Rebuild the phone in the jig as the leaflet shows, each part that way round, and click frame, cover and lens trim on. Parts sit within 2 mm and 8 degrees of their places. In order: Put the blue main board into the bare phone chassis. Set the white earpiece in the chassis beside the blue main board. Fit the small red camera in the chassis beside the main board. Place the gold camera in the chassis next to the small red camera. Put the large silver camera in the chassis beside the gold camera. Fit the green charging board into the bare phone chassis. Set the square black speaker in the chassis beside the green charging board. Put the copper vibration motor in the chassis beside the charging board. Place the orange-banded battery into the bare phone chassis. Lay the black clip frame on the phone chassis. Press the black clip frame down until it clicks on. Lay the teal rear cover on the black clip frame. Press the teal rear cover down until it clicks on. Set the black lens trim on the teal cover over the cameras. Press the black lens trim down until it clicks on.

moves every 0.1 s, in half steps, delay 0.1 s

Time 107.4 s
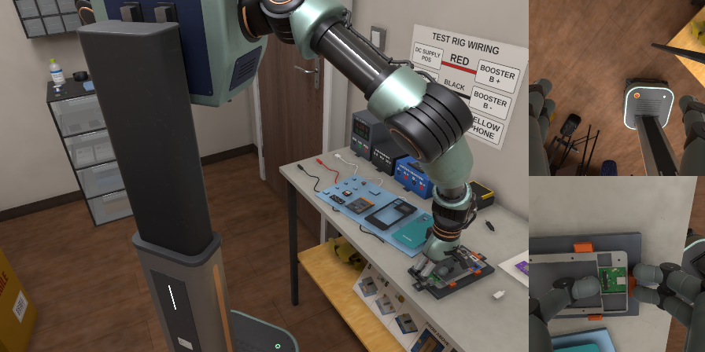C533 R591688414500600500409500459030t500475630i512523630m488522631e555566383 L441631604500600500589500454126t500575645i512426647m488426647e408597536

R495498497
hold
R497496501
R497494501
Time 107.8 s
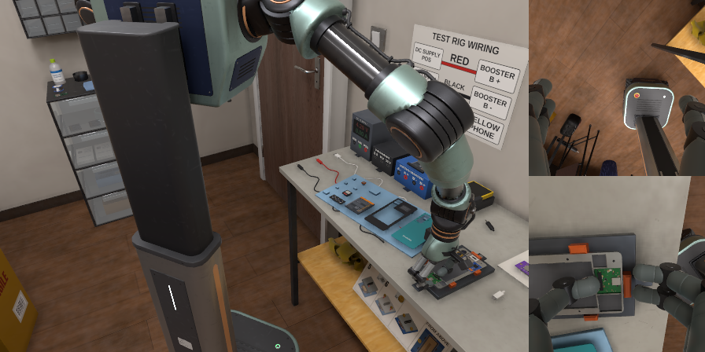C533 R590688413500600500409500459030t500475630i512523630m488523631e555565382 L441631604500600500589500454126t500575645i512426647m488426647e408597536

R500488500
R502484501
R502482501
R503484502
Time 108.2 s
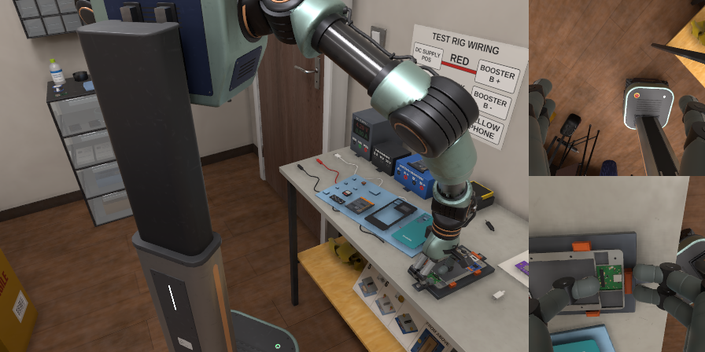C533 R591687414500600500409500459030t500475630i512523630m488523631e557563382 L441631604500600500589500454126t500575645i512426647m488426647e408597536

R502488501
R502492501
hold
hold
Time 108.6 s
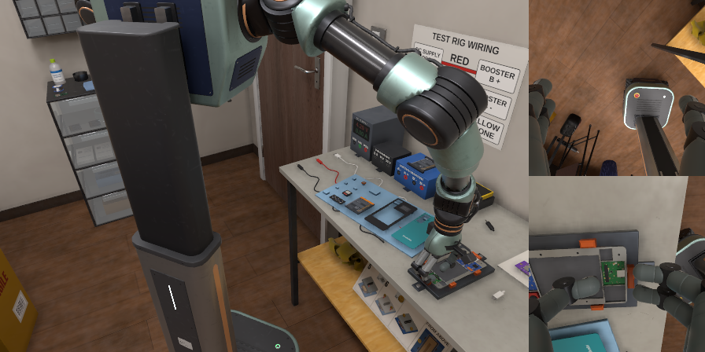C533 R592684414500600500409500459030t500475630i512523630m488523631e559560383 L441631604500600500589500454126t500575645i512426647m488426647e408597536

hold
R496494507500502500500t500497500i500504500m500504500
R491488518500508500500
R485484533501514498500
R479484549501520498500
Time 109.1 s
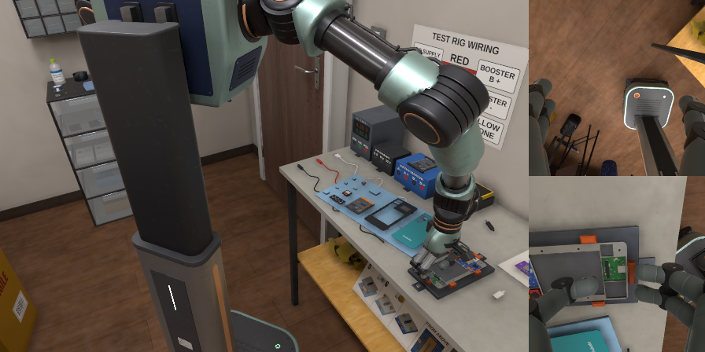C533 R591684416500600500408500461035t500473630i512525631m488525631e560559383 L441631604500600500589500454126t500575645i512426647m488426647e408597536

R473488566500526500500
R468494577500532500500
R467498586500536500500
R464498589500536500500
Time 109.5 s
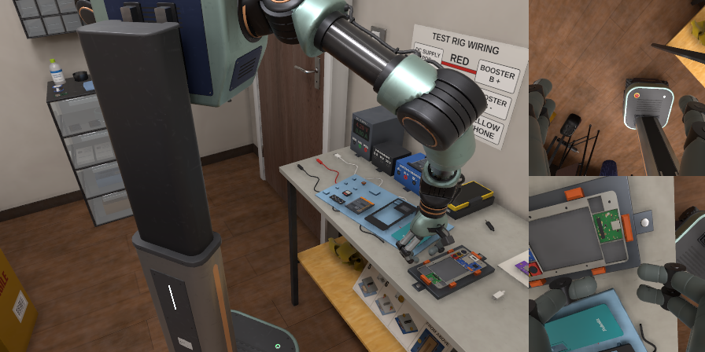C533 R587682429500600500402500478037t500473630i512527631m488526631e559563384 L441631604500600500589500454126t500575645i512426647m488426647e408597536

R462498593500538500500
R462498593500538500500
R463498595500538500500
R464498594500538500500
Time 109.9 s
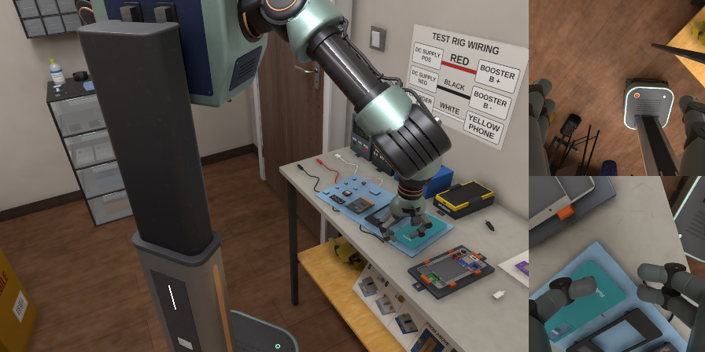C533 R580682447500600500400500505037t500473630i512527631m488526631e550578388 L441631604500600500589500454126t500575645i512426647m488426647e408598536

R462498593500538500500
R463498591500536500500
R463498591500536500500
R464498594500538500500
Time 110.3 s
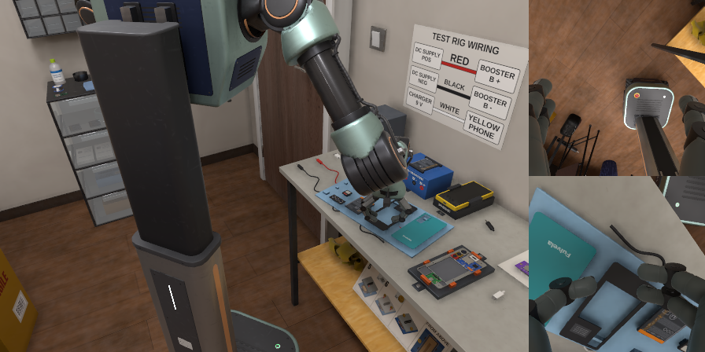C533 R573682467500600500405500531037t500473630i512527631m488526631e540594400 L441631604500600500589500454126t500575645i512426647m488426647e408598536

R463498591500538500500
R464498589500538500500
R463498591500538500500
R464498589500536500500
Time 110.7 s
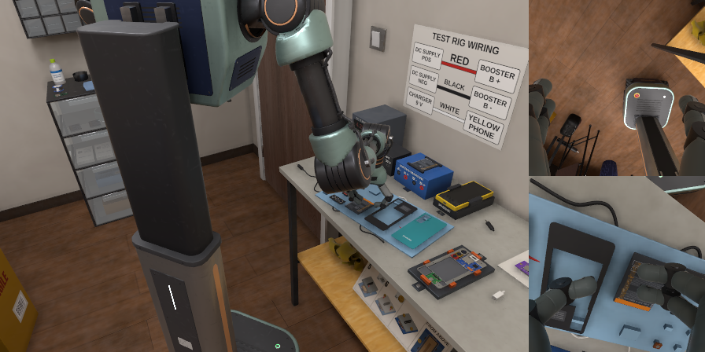C533 R566682486500600500417500556037t500473630i512527631m488526631e530605417 L441631604500600500589500454126t500575645i512426647m488426647e408598536

R465500588501534498500
R468502580501532498500
R474506564500528500500
R481510550500522500500
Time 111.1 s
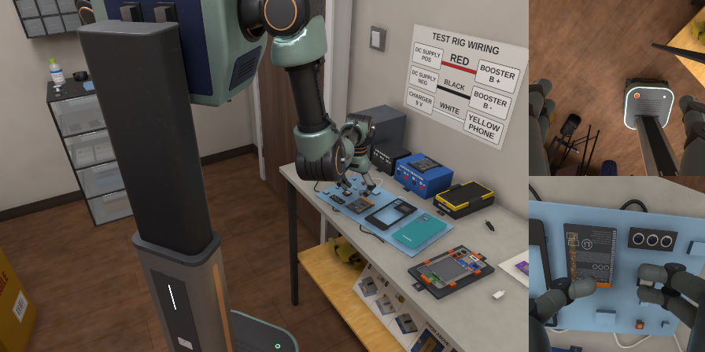C533 R559682504500600500433500574037t500473630i512527631m488526631e522610435 L441632604500600500589500454126t500575645i512426647m488426647e408598536

R489510531500514500500
R492510519501508498500
R494506508
R497504501
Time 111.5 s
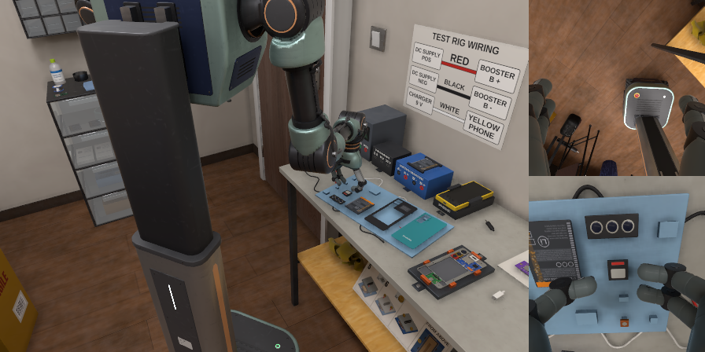C533 R556684513500600500442500582037t500473630i512527631m488526631e519610444 L441632604500600500589500454126t500575645i512426647m488426647e408598536

hold
R501500498
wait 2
R499498497
hold
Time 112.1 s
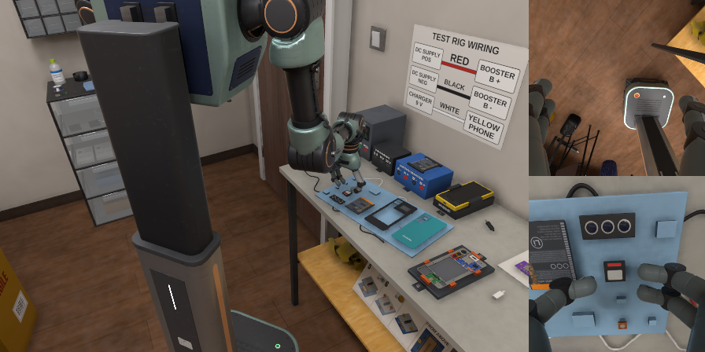C533 R556685513500600500442500582037t500473630i512527631m488526631e519610444 L441632604500600500589500454126t500575645i512426647m488426647e408598536

R501498496
R501498496
hold
hold
R499512497t500507500i500496500m500496500
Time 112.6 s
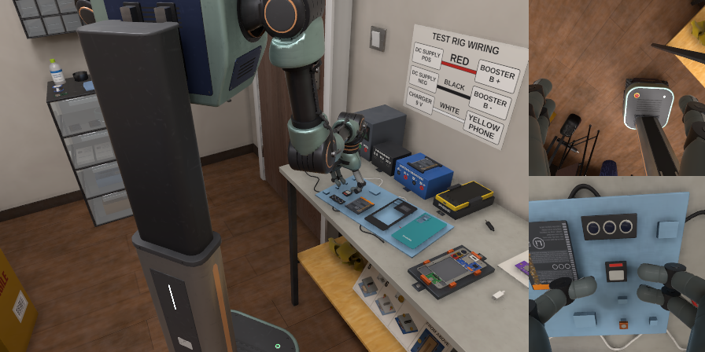C533 R556685513500600500442500582037t500473630i512527631m488526631e519610444 L441632604500600500589500454126t500575645i512426647m488426647e408598536

R499526497i500495500m500495500
R498526499i500495500m500495500
R498518499i500495500m500495500
Ri500495500m500495500
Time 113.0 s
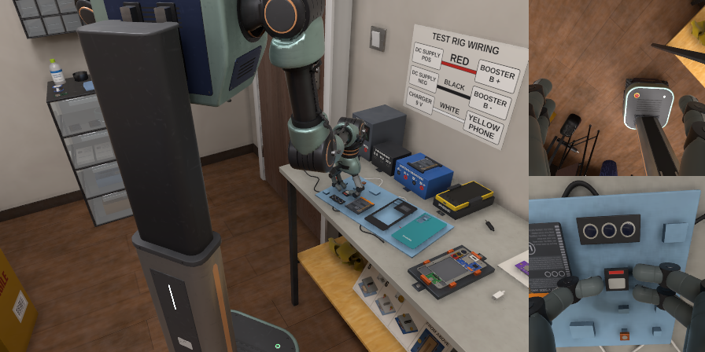C533 R556690512500600500442500582025t500479630i512522630m488522631e519610445 L441632604500600500589500454126t500575645i512426647m488426647e408598536

Rt500501500i500495500m500495500
Rt500503500i500495500m500495500
Rt500503500i500495500m500495500
Rt500504499i500495500m500495500
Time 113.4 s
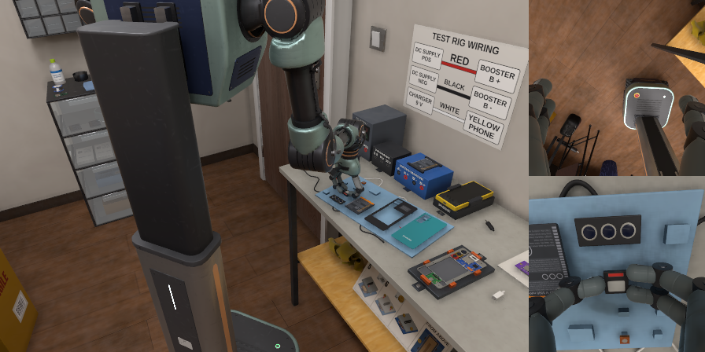C533 R556690512500600500442500582018t500481630i512516631m488516631e519610445 L441631604500600500589500454126t500575645i512426647m488426647e408598536

Rt500500498i500499499m500499499
Rt500503497i500498498m500498498
hold
Rt500504498i500497499m500497499
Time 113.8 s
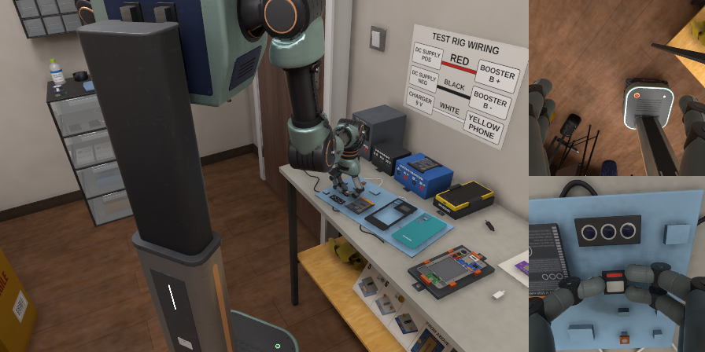C533 R556690512500600500442500582018t500480629i512515631m488515631e519610445 L441632604500600500589500454126t500575645i512426647m488426647e408598536

hold
hold
hold
R500494500
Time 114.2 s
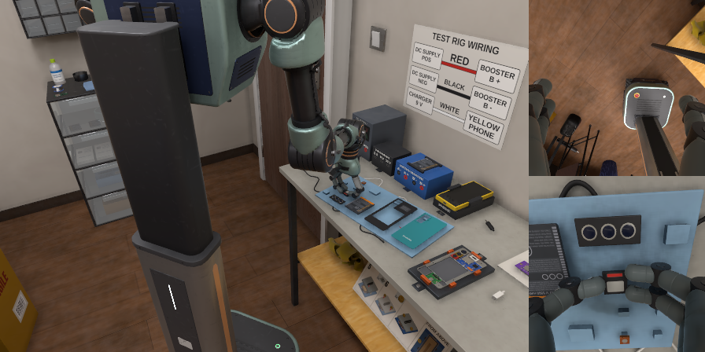C533 R556690512500600500442500582018t500481629i512515631m488515631e519610445 L441632604500600500589500454126t500575645i512426647m488426647e408598536

R500488500
R501480498
R499478497
R499484497
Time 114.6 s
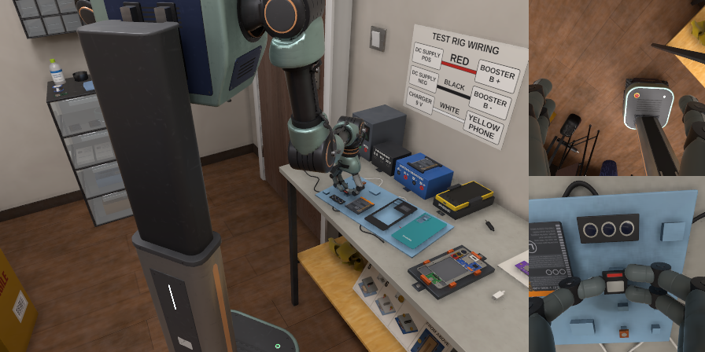C533 R556688513501600500442500582018t500481629i512515631m488515631e519610445 L441632604500600500589500454126t500575645i512426647m488426647e408598536

hold
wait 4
R500498500
hold
hold
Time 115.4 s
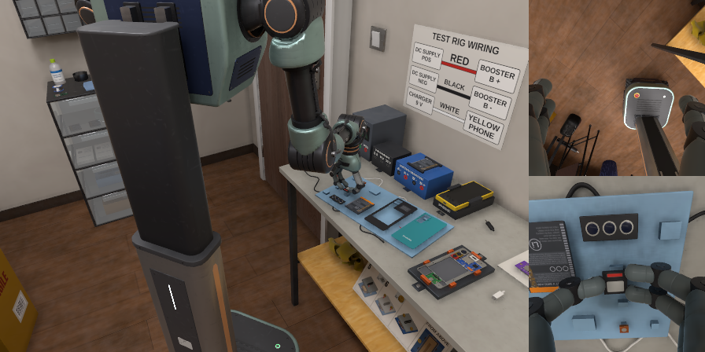C533 R556687513500600500442500582018t500481629i512515631m488515631e519610444 L441632604500600500589500454126t500575645i512426647m488426647e408598536

hold
R502492489
R506486477500502500500
R514480457
R520478441502504501500
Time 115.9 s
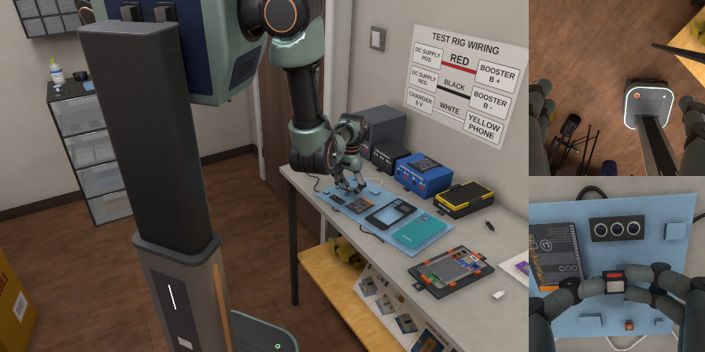C533 R557685510501600500443500582018t500481629i512515631m488515631e519610442 L441632604500600500589500454126t500575645i512426647m488426647e408598536

R528480422502504501500
R531488410500506500500
R537494397499506502500
R537496397499506502500t500504499i500496498m500496498
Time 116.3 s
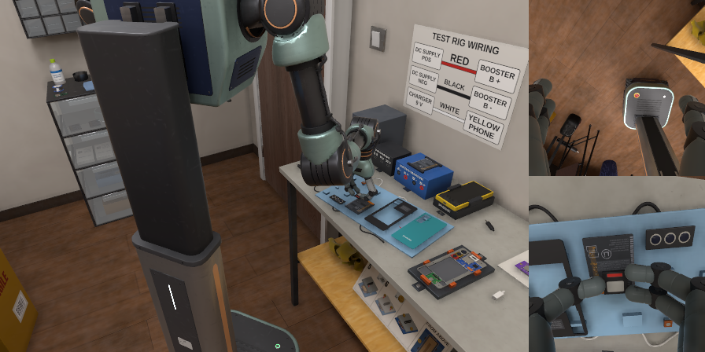C533 R563682493500600500446500584018t500481629i512515631m488515631e525609427 L441632604500600500589500454126t500575645i512426647m488426647e408598536

R537498395500506500500
R537500395500506500500
R539500391500506500500
R539498391500506500500
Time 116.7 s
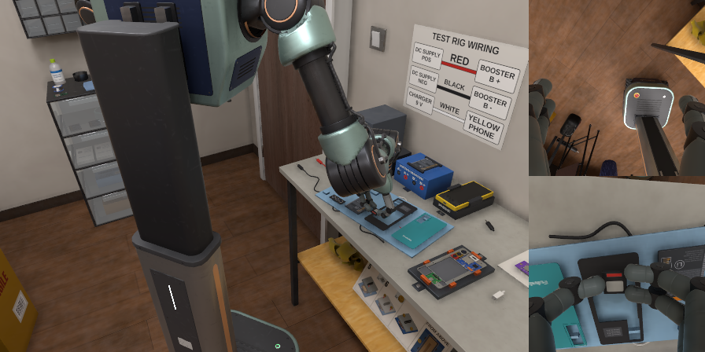C533 R571682472500600500449500586017t500480630i512515631m488515631e535600406 L441631604500600500589500454126t500575645i512426647m488426647e408598536

R537498395500506500500
R538498393500506500500
R538500393500508500500
R537502390500506500500
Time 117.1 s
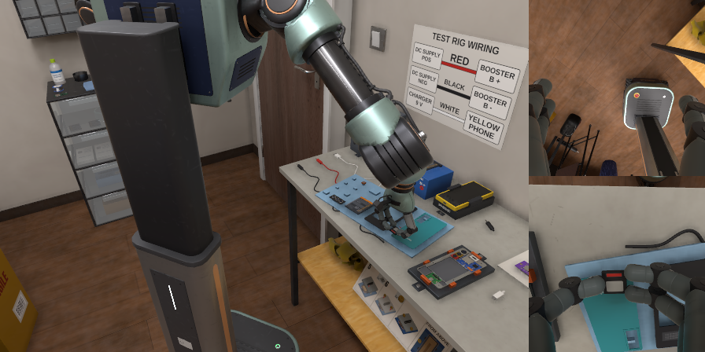C533 R579682450500600500453500588017t500480630i512515631m488515631e547583391 L441631604500600500589500454126t500575645i512426647m488426647e408597536

R533506400500506500500
R532510409500506500500
R527514424
R520516438500502500500
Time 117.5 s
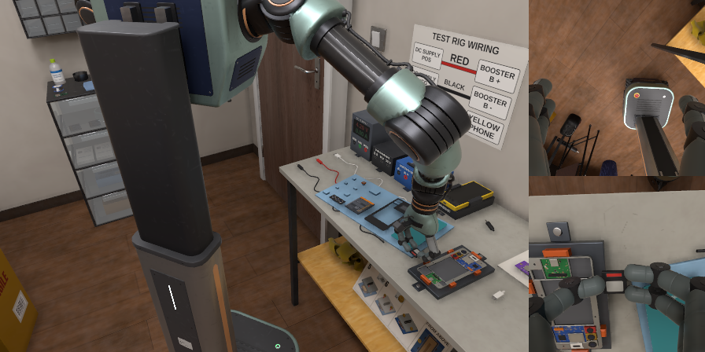C533 R586684430500600500457500591017t500480630i512515631m488515631e556568384 L441631604500600500589500454126t500575645i512426647m488426647e408597536

R512516457500502500500
R506516477
R502512489
R498506496
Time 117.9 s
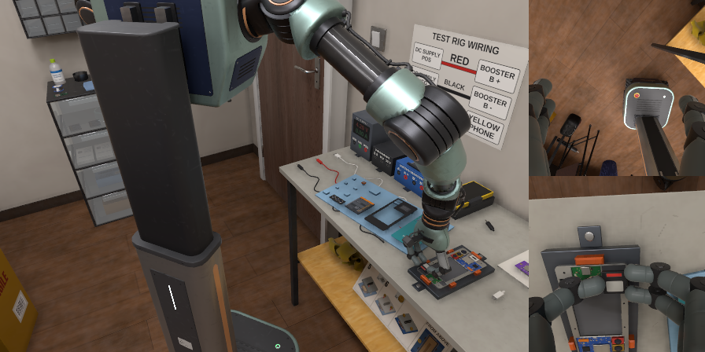C533 R588688422500600500459499591017t500480630i512515631m488515631e555568383 L441631604500600500589500454126t500575645i512426647m488426647e408597536

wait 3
R498498499
hold
R498500499
R497502501
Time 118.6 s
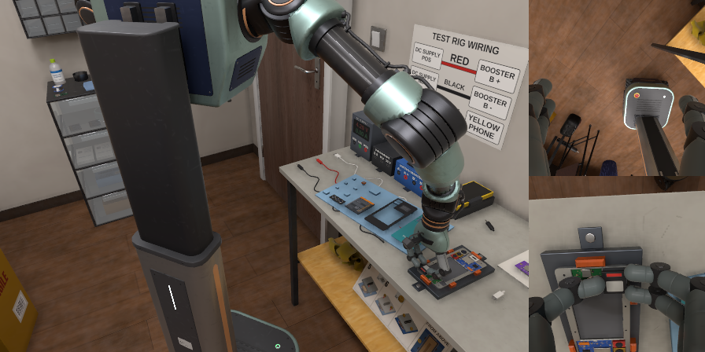C533 R588688422500600500458500591017t500480630i512515631m488515631e554569383 L441631604500600500589500454126t500575645i512426647m488426647e408597536

R497502501
R497502501
R498502499
hold
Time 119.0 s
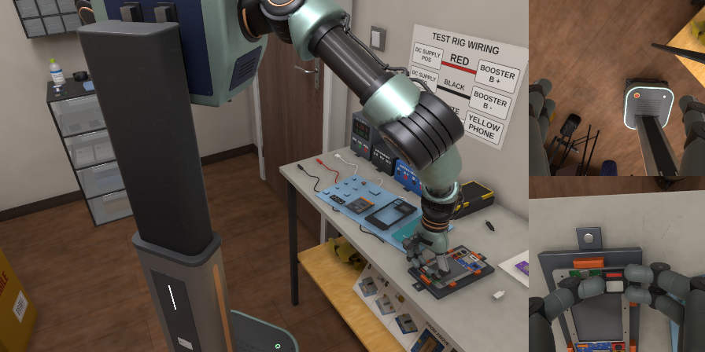C533 R588689422500600500458500591017t500480630i512515631m488515631e553570384 L441631604500600500589500454126t500575645i512426647m488426647e408597536

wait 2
Rt500502499i500499499m500498499
Rt500501500i500499500m500499500
Rt500498500i500502500m500502500
Rt500497500i500503500m500503500
Rt500496500i500505500m500506500
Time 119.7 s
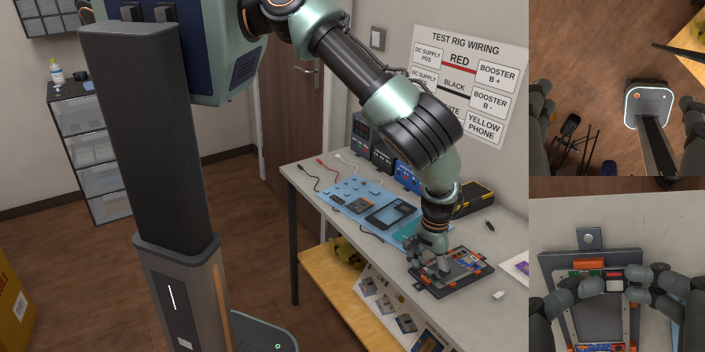C533 R588689422500600500458500591019t500479631i512516631m488515631e553570384 L441631604500600500589500454126t500575645i512426647m488426647e408597536

Rt500498500
Rt500500499i500503500m500503500
Rt500501499
hold
Rt500501500
R498496499
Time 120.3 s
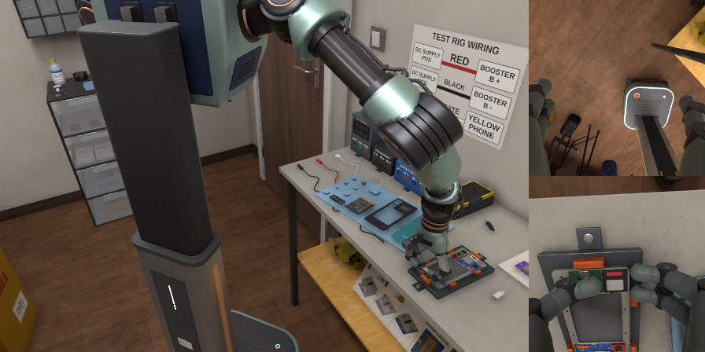C533 R588689422500600500458500591026t500478630i512520631m488521631e553570384 L441631604500600500589500454126t500575645i512426647m488426647e408597536

R498492499
R498488499
R498482499
R498478499
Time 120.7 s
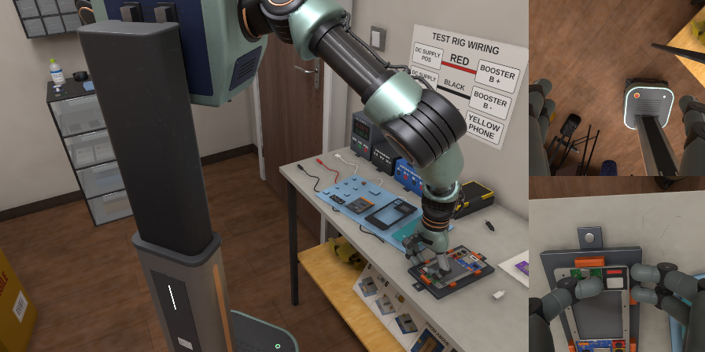C533 R588688422500600500459500591025t500478630i512520631m488521631e554569384 L441631604500600500589500454126t500575645i512426647m488426647e408597536

R498478499
R497484501
hold
hold
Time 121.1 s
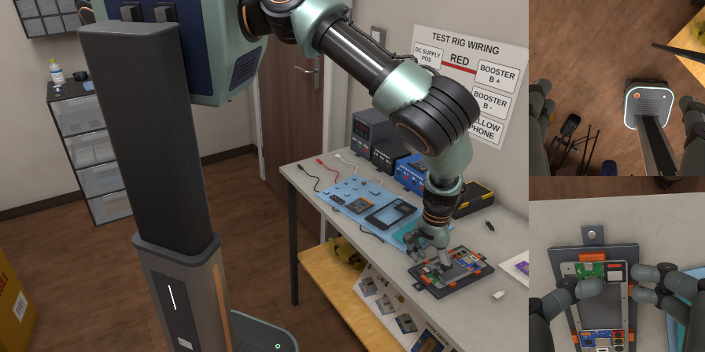C533 R588684422500600500458500591025t500478630i512520631m488521631e557564383 L441631604500600500589500454126t500575645i512426647m488426647e408597536

hold
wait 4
R496494509
R494488520500498500500
R492484540
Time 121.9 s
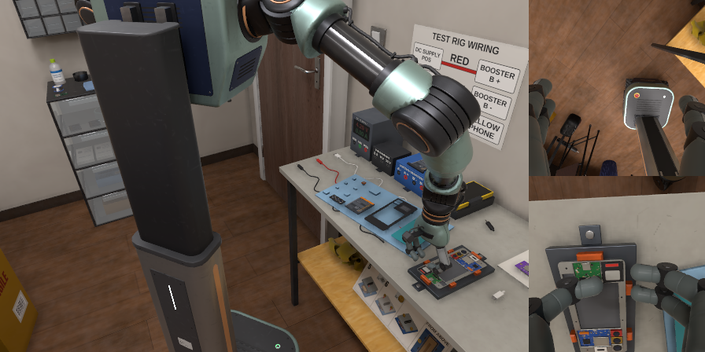C533 R588684424500600500458500591025t500478630i512520631m488521631e558564383 L441631604500600500589500454126t500575645i512426647m488426647e408597536

R490484558501496498500
R487490578501496498500
R486494589500496500500
R484496603500496500500
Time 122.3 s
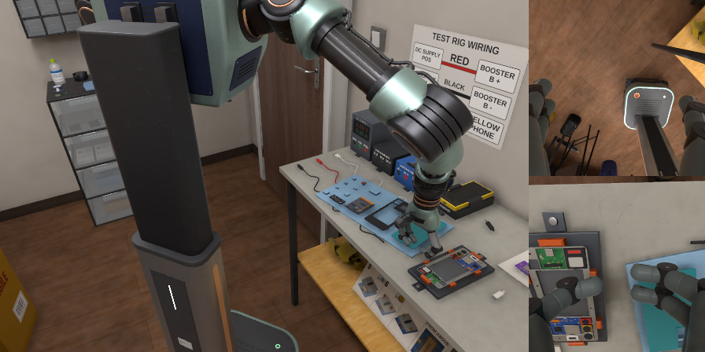C533 R586682437500600500456500590025t500478630i512521631m488521631e557568385 L441631604500600500589500454126t500575645i512426647m488426647e408597536

R484498610500494500500
R483498611500494500500
R483498611500494500500
R483498609498494499500
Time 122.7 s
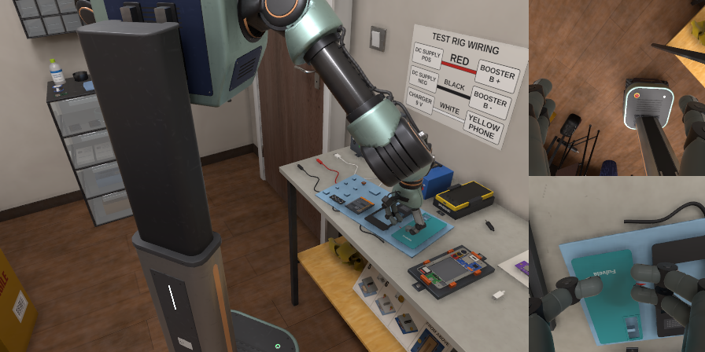C533 R584682459499600500453500588025t500478630i512521631m488521631e549585395 L441631604500600500589500454126t500575645i512426647m488426647e408598536

R483498609
R483498609501496498500
R483498609501494498500
R483498609500494500500
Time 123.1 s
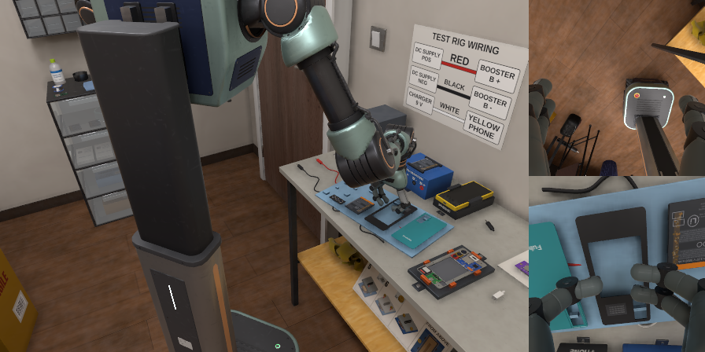C533 R581682482500600500450500586025t500478630i512521631m488521631e542600414 L441631604500600500589500454126t500575645i512426647m488426647e408598536

R484496610500494500500
R484496607501494498500
R484498607501494498500
R483500604
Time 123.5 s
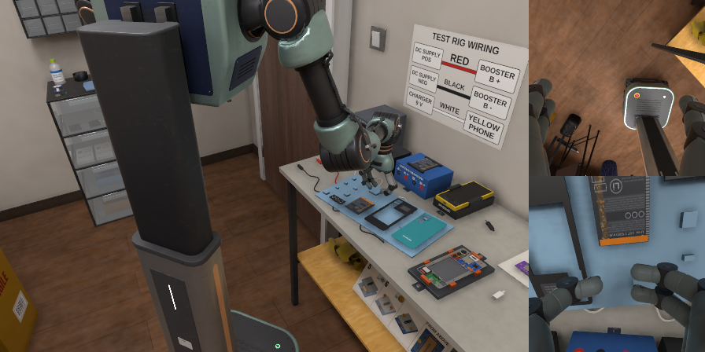C533 R578682505500600500446500584025t500478630i512521631m488521631e536606436 L441632604500600500589500454126t500575645i512426647m488426647e408598536

R485504594500496500500
R488506576500496500500
R490508561
R494510537501498498500
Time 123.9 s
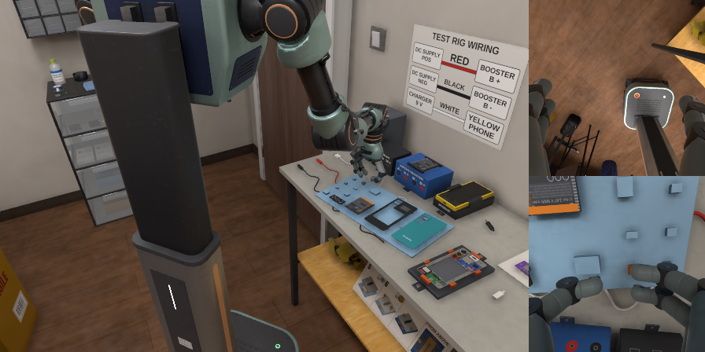C533 R575683523500600500443500582025t500478630i512521631m488521631e534604457 L441632604500600500589500454126t500575645i512426647m488426647e408598536

R496508521
R497506508
R499504502
hold
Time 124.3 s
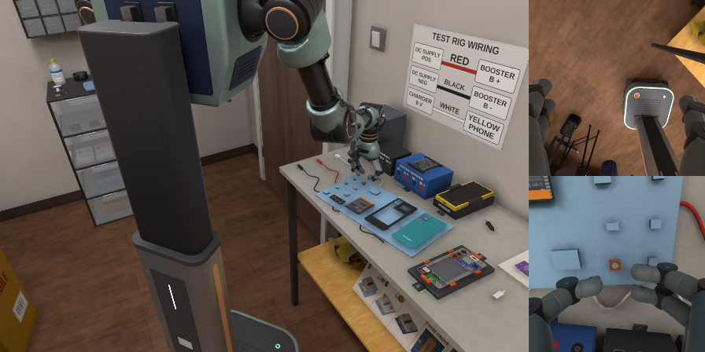C533 R575685528500600500443500582025t500478630i512521631m488521631e534602464 L441631604500600500589500454126t500575645i512426647m488426647e408598536

hold
hold
R499512497t500505500i500495500m500495500
R499524497500502500500
R499526497i500495500m500495500
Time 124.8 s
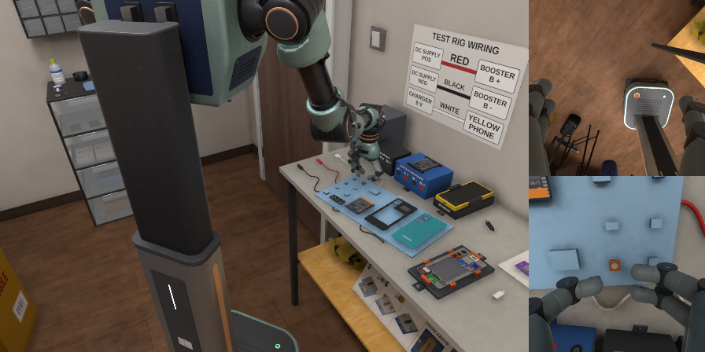C533 R575686528500600500443500582023t500479630i512520631m488520631e534602464 L441632604500600500589500454126t500575645i512426647m488426647e408598536

R498518499t500503500i500495500m500495500
Rt500503500i500495500m500495500
Rt500503500i500495500m500495500
R499498497t500504500i500495500m500495500
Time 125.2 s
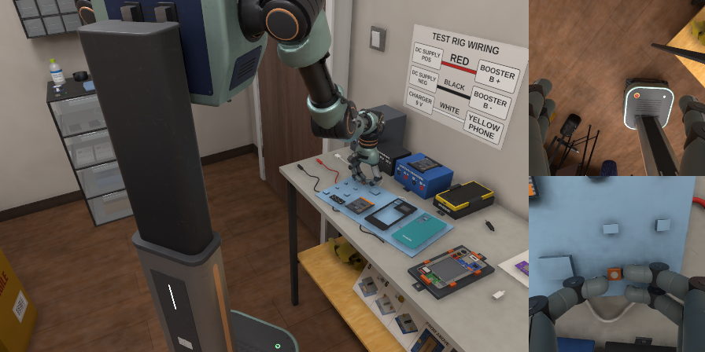C533 R575691528500600500444500583012t500484630i512513631m488513631e535601466 L441632604500600500589500454126t500575645i512426647m488426647e408598536

Rt500504500i500495500m500495500
R499498497t500504500i500495500m500495500
Rt500500499i500499499m500499499
Rt500502497i500497497m500499498
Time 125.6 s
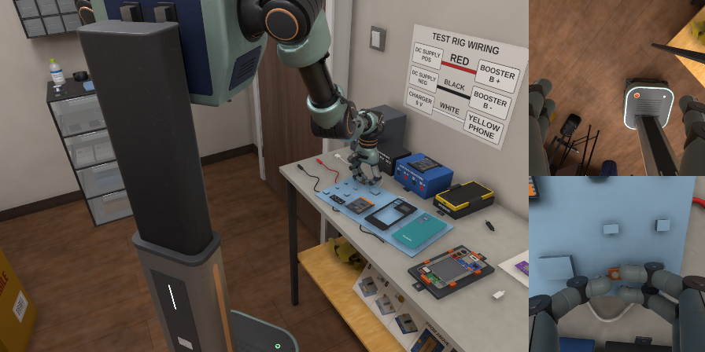C533 R575690528500600500444500583005t500487631i512510632m488507631e535601466 L441631604500600500589500454126t500575645i512426647m488426647e408598536

Rt500503496
Rt500504497i500496498m500498499
Rt500504498m500499500
hold
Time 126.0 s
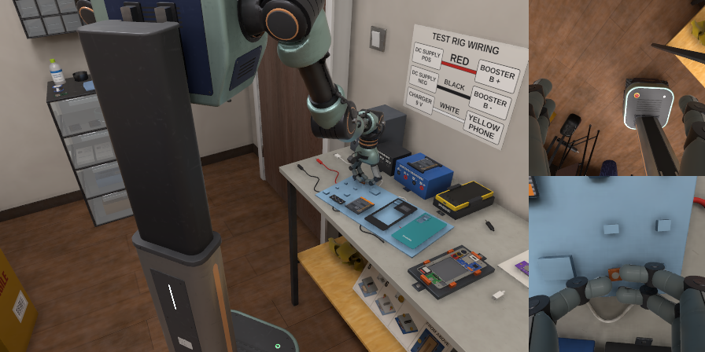C533 R575691528500600500444500583004t500487629i512511631m488506629e535601466 L441632604500600500589500454126t500575645i512426647m488426647e408598536

Rt500503499i500495498
R498492499
R498486499
R499480497
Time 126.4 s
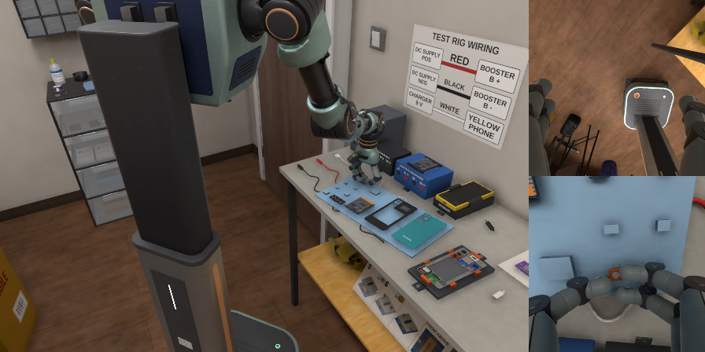C533 R575690528500600500444500583004t500487630i512511631m488506629e535601466 L441631604500600500589500454126t500575645i512426647m488426647e408598536

R499478497
R499484497
R498492496
hold
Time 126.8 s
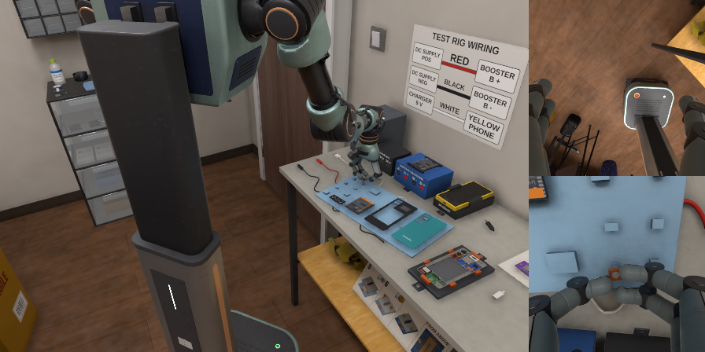C533 R575687528500600500444500583004t500487630i512511631m488506629e534602464 L441632604500600500589500454126t500575645i512426647m488426647e408598536

hold
R502492489
R506486477500502500500
R507480457
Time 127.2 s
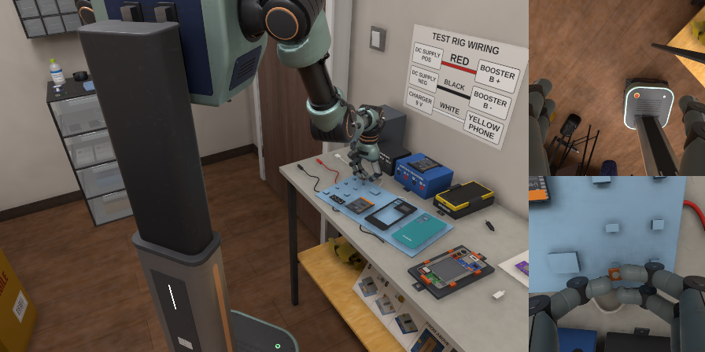C533 R575686527500600500444500583004t500487630i512511631m488506629e534602463 L441632604500600500589500454126t500575645i512426647m488426647e408598536

R511478437500504500500
R514480418500506500500
R518486409500506500500
R520492398500506500500
